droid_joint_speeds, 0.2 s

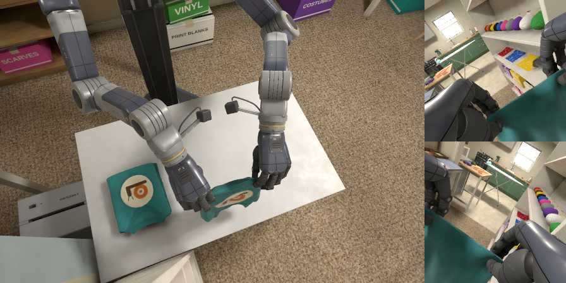R joints -1 54 -29 71 13 -66 27, 684 1 296, 24 22 -95, 96 11 27, 3, tips 16 43 122, 19 61 126, 4 61 126, -13 53 121, -28 56 109. L joints 33 63 -60 76 44 -56 26, 685 135 297, 24 -22 -94, -95 14 -28, 3, tips 16 -43 121, 20 -61 125, 4 -60 124, -13 -55 122, -28 -57 110. Torso joints 676. Base. Camera 787 -48 922, -34 16 -92, 33 94 4

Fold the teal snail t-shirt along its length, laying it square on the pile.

[0.25, -0.07, 0.06, 0.13, 0.18, -0.03, -0.26, 1.00, 0.000, 0.000, 0.000, 0.000, 0.000, 0.000, 0.000, 0.000, 0.000, 0.000, 0.000, 0.000, 0.000, 0.000, 0.000, -0.28, 0.03, -0.02, -0.02, -0.26, -0.05, 0.34, 1.00, 0.000, 0.000, 0.000, 0.000, 0.000, 0.000, 0.000, 0.000, 0.000, 0.000, 0.000, 0.000, 0.000, 0.000, 0.000, 0.003, 0.000, 0.000, 0.00]
